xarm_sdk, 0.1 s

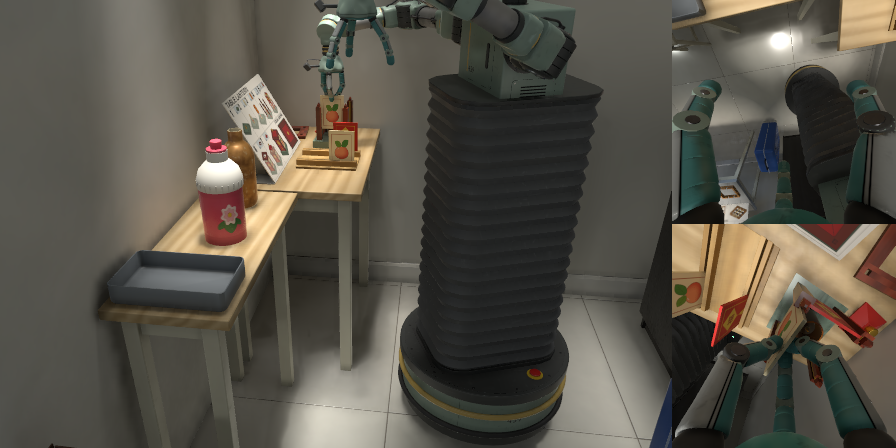R 382 -616 935, 0 7 -100, -37 -93 -6, 1, tips 0 -9 147, 5 5 146, -6 5 145. L 448 69 1202, 0 0 -100, 0 -100 0, 142, tips 0 82 147, 71 -41 147, -71 -41 147. Base. Camera 762 1428 1465, -17 -88 -45, -98 19 -2
right.set_servo_cartesian([381.5, -616.3, 934.8, -176.6, 1.7, -21.9])
right.set_gripper_position(4)
right.move_thumb(0.0, -9.4, 146.7)
right.move_index(5.4, 5.3, 145.7)
right.move_middle(-6.0, 5.2, 145.4)
left.set_servo_cartesian([448.4, 68.7, 1202.1, -179.9, 0.1, 0.1])
left.set_gripper_position(850)
left.move_thumb(0.0, 82.0, 146.6)
left.move_index(71.1, -41.0, 146.5)
left.move_middle(-71.1, -41.0, 146.5)
base.move(0.0, 0.0, 0.0)

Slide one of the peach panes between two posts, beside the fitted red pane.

right.set_servo_cartesian([380.9, -616.3, 898.1, -176.5, 1.4, -22.0])
right.set_gripper_position(0)
right.move_thumb(0.0, 5.3, 138.8)
right.move_index(-8.4, -4.9, 135.0)
right.move_middle(7.9, -4.9, 135.5)
left.set_servo_cartesian([448.3, 68.8, 1202.1, -179.9, 0.1, 0.1])
